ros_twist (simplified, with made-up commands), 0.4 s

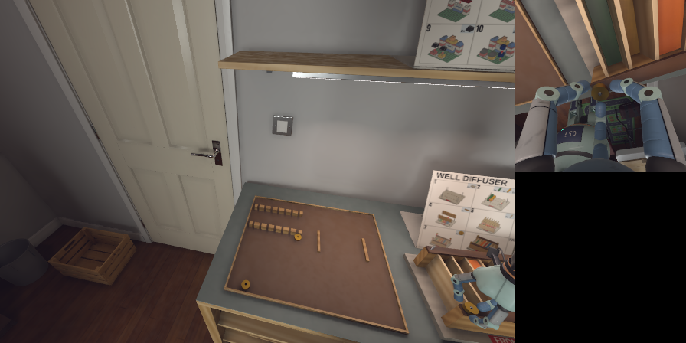R 376 -251 991, -2 1 -100, -72 -69 1, 36, tips 0 -26 146, 23 12 146, -22 13 147. Base. Camera 55 229 1574, 78 18 -60, 22 -98 0

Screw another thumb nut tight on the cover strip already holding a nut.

twist: {linear: {x: -0.001, y: 0.000, z: 0.000}, angular: {x: 0.02, y: 0.01, z: 1.50}}
gripper: {position: 0.037}
thumb: {thumb_x: 0.000, thumb_y: 0.000, thumb_z: 0.000}
index: {index_x: 0.000, index_y: 0.000, index_z: 0.000}
middle: {middle_x: 0.000, middle_y: 0.000, middle_z: 0.000}
cmd_vel: {linear: {x: 0.000, y: 0.000}, angular: {z: 0.000}}
